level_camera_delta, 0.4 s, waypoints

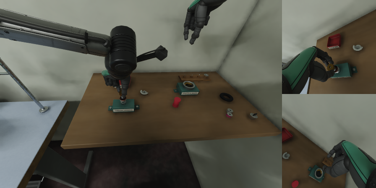R 175 111 417, 0 100 0, -15 0 99, 15, tips 15 25 124, 15 68 125, 6 44 74, -10 40 66, -22 39 60. L -61 274 307, -1 100 1, 41 1 -91, 15, tips 14 -30 124, 25 -60 126, 6 -62 125, -10 -42 56, -22 -41 52. Base. Camera 1230, 2 68 73, 100 -3 0

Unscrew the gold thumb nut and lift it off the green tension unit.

R500501500500500500501t500500500i500500500m500500501r501500500l501500500 L500499502501393500485t505478492i497512495m500508497r500500500l501500500 B500500500
